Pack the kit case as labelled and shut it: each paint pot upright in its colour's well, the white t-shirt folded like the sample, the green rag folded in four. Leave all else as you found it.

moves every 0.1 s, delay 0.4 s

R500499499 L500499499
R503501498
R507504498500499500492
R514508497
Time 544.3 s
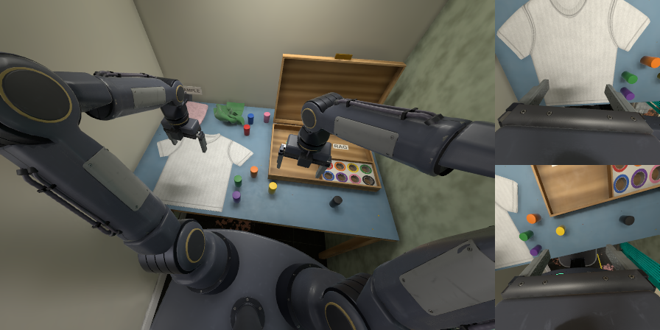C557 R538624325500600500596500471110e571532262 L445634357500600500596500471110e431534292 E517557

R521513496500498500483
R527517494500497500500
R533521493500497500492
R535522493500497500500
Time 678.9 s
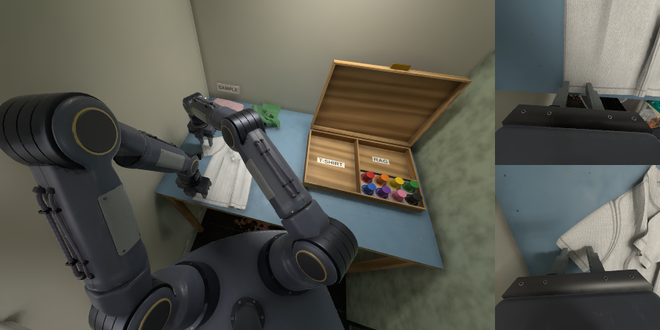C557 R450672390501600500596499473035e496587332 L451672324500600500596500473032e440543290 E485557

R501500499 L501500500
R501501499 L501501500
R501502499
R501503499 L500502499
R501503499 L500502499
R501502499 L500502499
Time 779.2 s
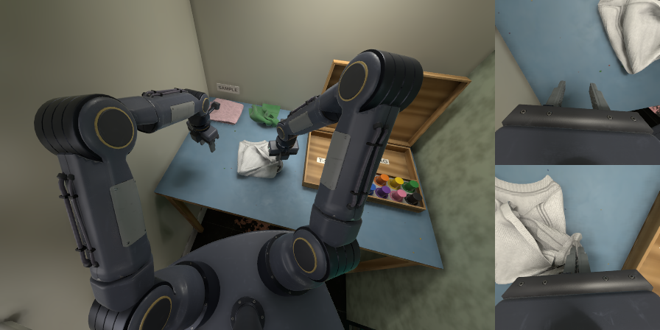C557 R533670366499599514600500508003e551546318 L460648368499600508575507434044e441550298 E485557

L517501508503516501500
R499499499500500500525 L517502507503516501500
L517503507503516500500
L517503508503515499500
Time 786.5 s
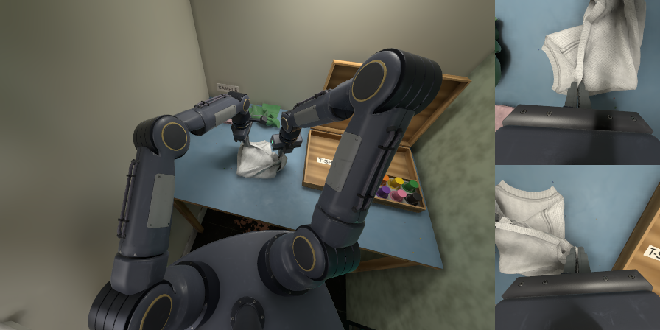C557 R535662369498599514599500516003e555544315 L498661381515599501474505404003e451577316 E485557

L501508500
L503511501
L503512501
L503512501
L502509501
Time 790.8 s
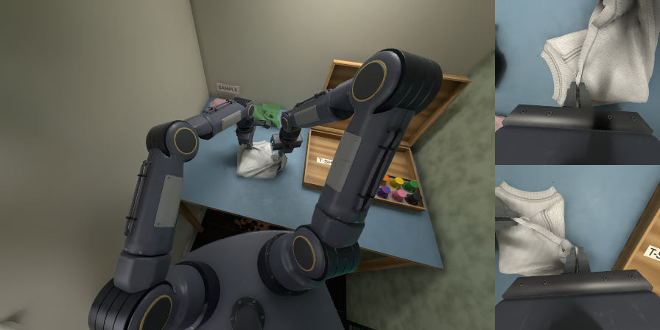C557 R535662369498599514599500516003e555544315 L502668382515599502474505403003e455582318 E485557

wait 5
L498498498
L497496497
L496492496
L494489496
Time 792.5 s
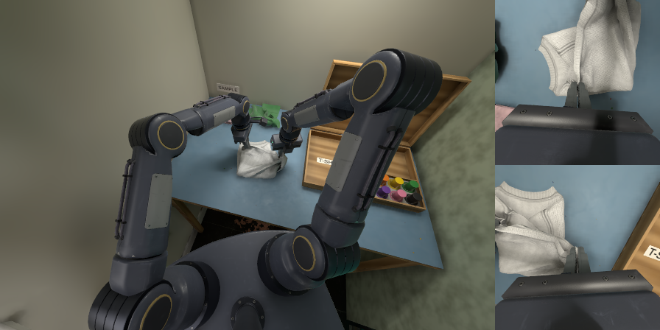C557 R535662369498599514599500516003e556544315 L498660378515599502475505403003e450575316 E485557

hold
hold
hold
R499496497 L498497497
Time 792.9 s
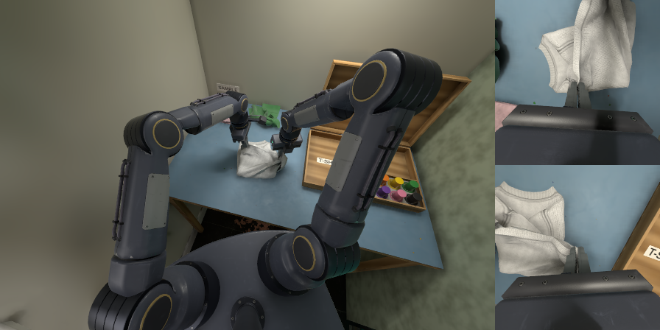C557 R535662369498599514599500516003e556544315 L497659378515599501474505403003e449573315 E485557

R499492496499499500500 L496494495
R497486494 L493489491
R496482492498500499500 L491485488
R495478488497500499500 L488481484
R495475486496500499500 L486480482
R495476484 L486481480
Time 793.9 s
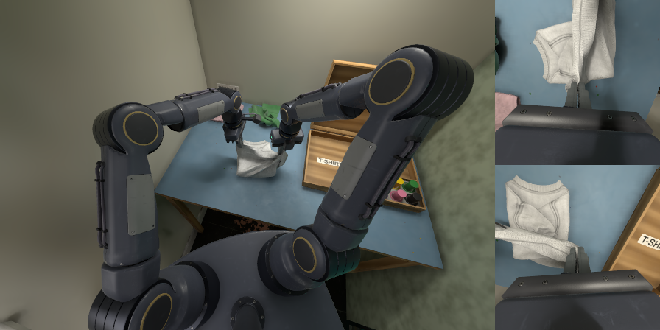C557 R533650362499600508599500517003e557538305 L490649369515599502474505403003e442561308 E485557

R495489481 L489491481
R496492487 L492493486
R498495492 L495495491
R499498496
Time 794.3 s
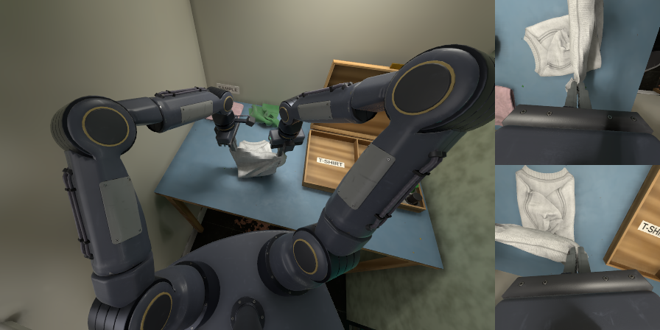C557 R530643354499600507599500516003e560534296 L485643360515599502474506403003e435553300 E485557

R499499498
hold
hold
hold
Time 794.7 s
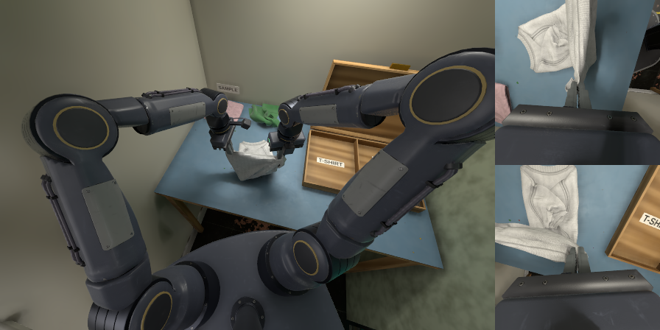C557 R529641350499600507599500516003e561533293 L482641356515599501474505403003e433550297 E485557

hold
R499499496 L498500496
R497500492499499500500 L497500493
R494500486 L494501488499500501500
R492500481498500499500 L491502483
R490500476498500499500 L489502478499500502500
R488501472497500500500 L488502476499500502500
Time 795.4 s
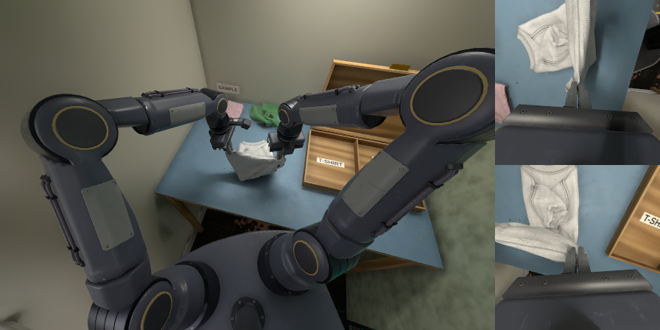C557 R529641349499600507599500517003e561533292 L482641355515599501474505403003e432549296 E485557

R488503471497500500500 L487504475498501503500
R489504472497500499500 L487506476498501503500
R489507472 L488508476
R489510473498500500500 L489510477499500501500
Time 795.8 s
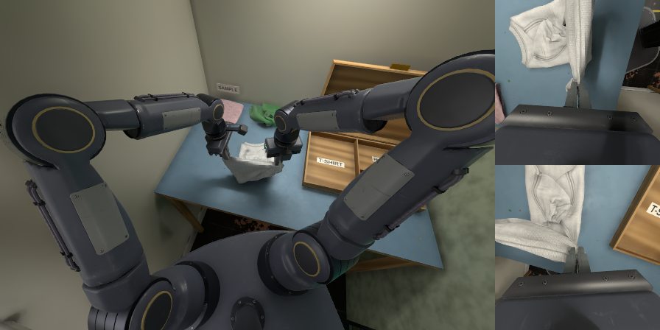C557 R525642341500600504599500517003e561532289 L478642348512599500474503403003e430546292 E485557

R489513474 L489513477
R490515477 L491515479e499496493
R491518477 L491517480
R492519478 L492518481
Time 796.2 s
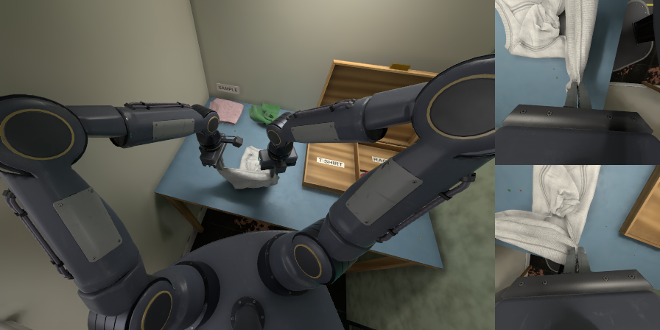C557 R520644329500600501599500517003e560532288 L473646338509600498473501404003e427543287 E485557

R492520479 L492519482
R493520480 L493519483
R493522481 L493521483
R494522483 L493521485
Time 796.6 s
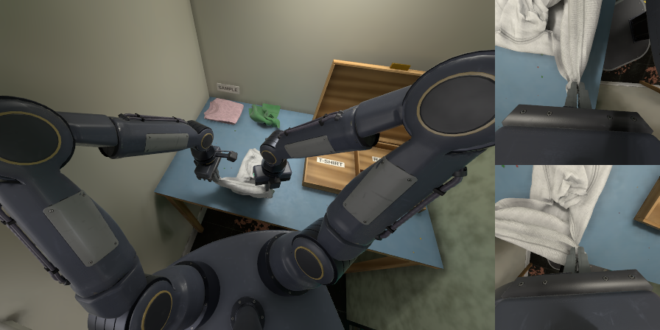C557 R516651319500600500599500517003e556532292 L469652330509600497473500404003e426542286 E485557

R495521485 L495520487
R496518487 L496517490
R498513490 L497512492
R499508494 L498508495
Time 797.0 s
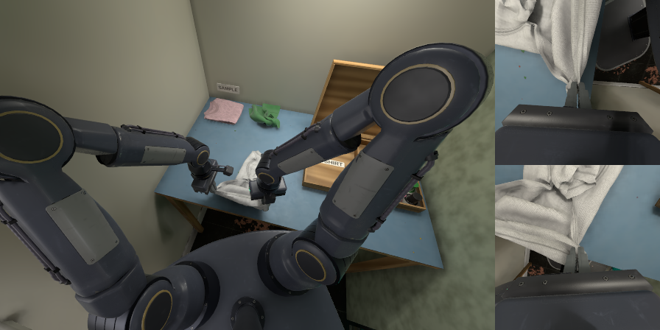C557 R513661311500600500599500517003e546533299 L466661322509600497473500404003e427543287 E485557

R500503497
R500501499
R500500499
L500499499
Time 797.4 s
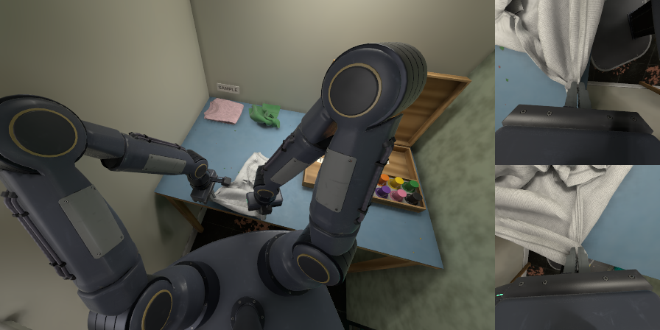C557 R512668307500600500599500517003e536535303 L465668319509600497473500404003e428545290 E485557

hold
hold
hold
hold
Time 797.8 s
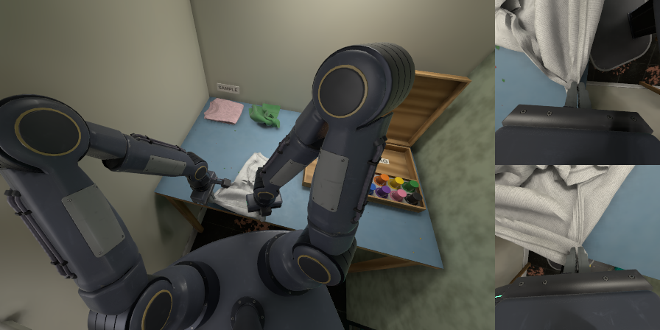C557 R512668306500600500599500517003e535535303 L464669319509600497473500404003e428545290 E485557

hold
R501500499
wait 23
R500500499501500500510
R500500500501500500509
hold
hold
hold
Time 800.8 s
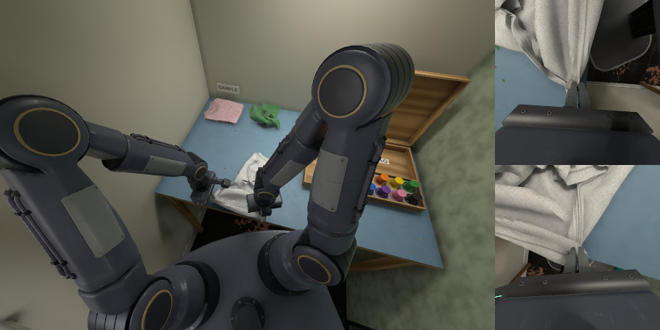C557 R512669306500600500599500516003e534535302 L464669318509600497473500404003e428545290 E485557

hold
hold
hold
R500499499500500500512
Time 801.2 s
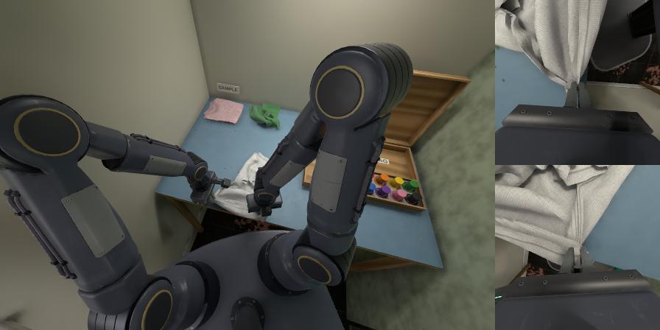C557 R512669307500600500599500517012e534535302 L464669319509600497473500404003e428545290 E485557

hold
hold
R500500499
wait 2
R500500499500500500510
hold
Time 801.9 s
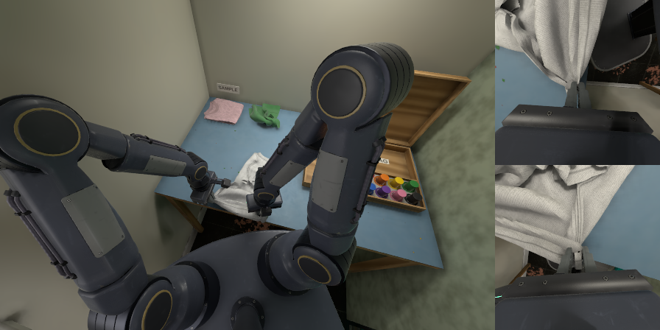C557 R512668307500600500599500516024e534535302 L464669319509600497473500404003e428545290 E485557

hold
hold
R501498499
R501494499
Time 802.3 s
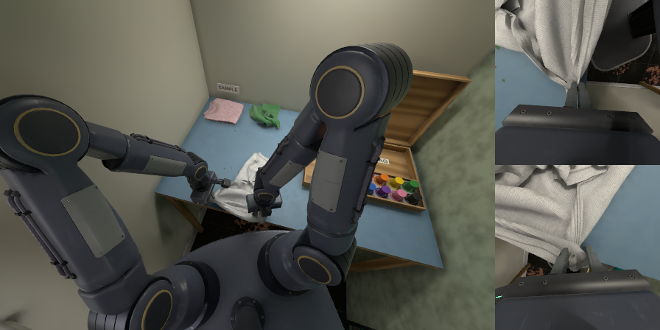C557 R512669306500600500599500517034e534535303 L464669319509600497473500404003e428545290 E485557

R500487499500500500504
R500477500
R501471504500501500512
R501470513500504500500
R502474525500508500509
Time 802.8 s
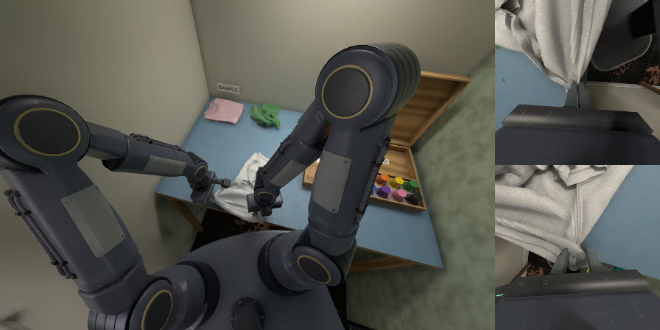C557 R512667306500600500599500517034e536535302 L464669318509600497473500404003e428545290 E485557

R503484535500511500500
R503492541500512500509
R503495543500513500500
R504496542500513500509
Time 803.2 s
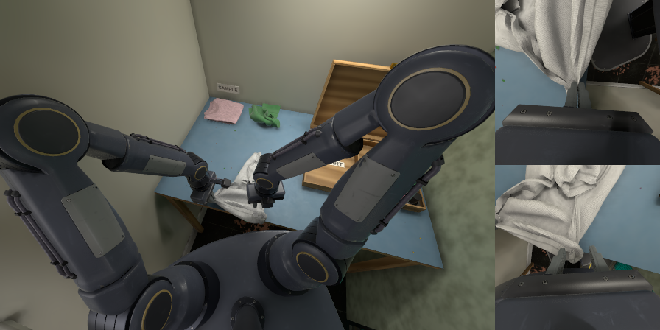C557 R512655311500600500599500513053e551532294 L464668319509600497473500404003e428545290 E485557

R504496542501514500500
R503496543501514500508e496508520
R503499543500513499500
R503503543500511500505
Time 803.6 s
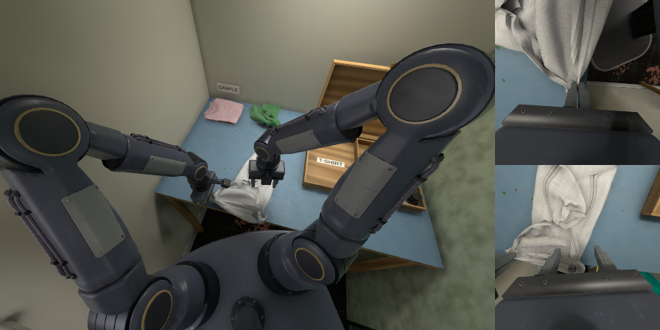C557 R514651331500600499600500492073e553533297 L464669319509600497473500404003e428545290 E485557

R502508541501509500500
R501511540501508500503
R500512535501507500500
R501510529501506500500
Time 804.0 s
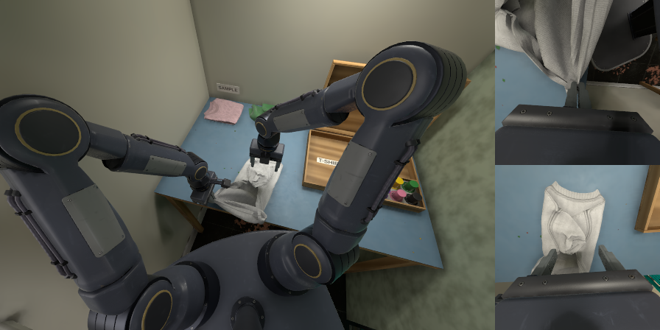C557 R515651347500600499597500475086e551536304 L464669318509600497473500404003e428545290 E485557

R501506520501504500500
R500503511
R500501504500501500500
hold
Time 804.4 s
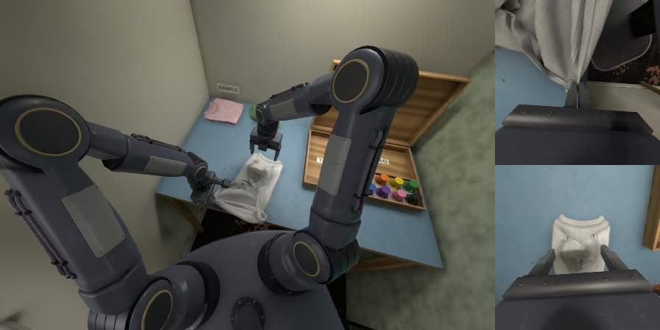C557 R516656363500600500593500463089e547542315 L464669318509600497473500404003e428545290 E485557

hold
hold
hold
R499499499
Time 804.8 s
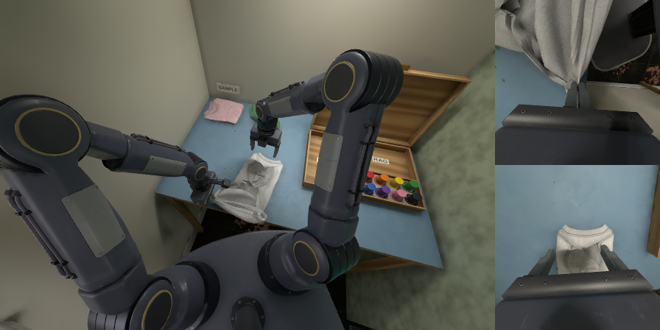C557 R516657368500600500592500461089e545545319 L464669318509600497473500404003e428545290 E485557

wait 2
R500499499
hold
R500499499500500500503
R501501499
R502503498501501500508
R504508496501502500500
R505512494500503500506
R507516493500504500500
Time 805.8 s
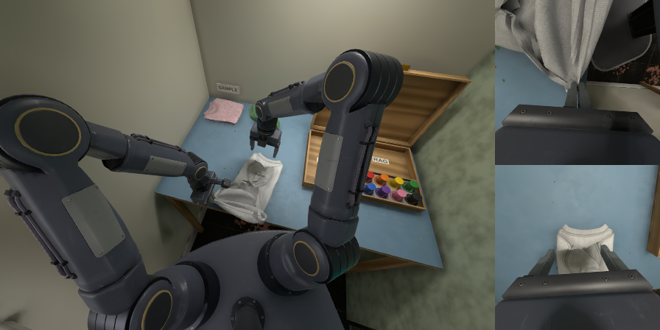C557 R516657368500600500592500461089e545545319 L464669318509600497473500404003e428545290 E485557

R507519492500504500500
R506519493500503500500
R504519495500502500500
R502514498
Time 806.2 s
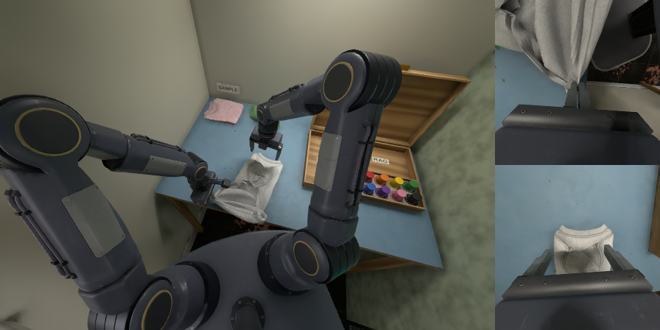C557 R517662366500600500591500458103e545546320 L464669318509600497473500404003e428545290 E485557

R500508499
R500504500
hold
R500499499
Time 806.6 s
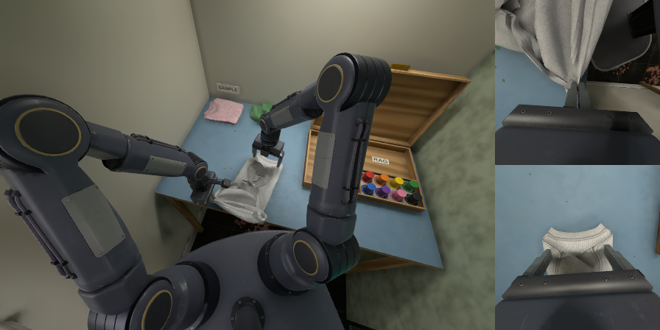C557 R520670364500600500589500454103e543549323 L464669318509600497473500404003e428545290 E485557

hold
hold
hold
hold
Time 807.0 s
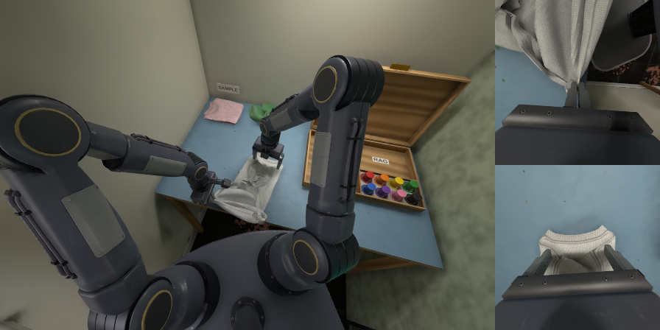C557 R520672364500600500589500454103e543550324 L464669318509600497473500404003e428545290 E485557

R500500499
R500501499
R500502499
R500502499
hold
R500501499
R500501499
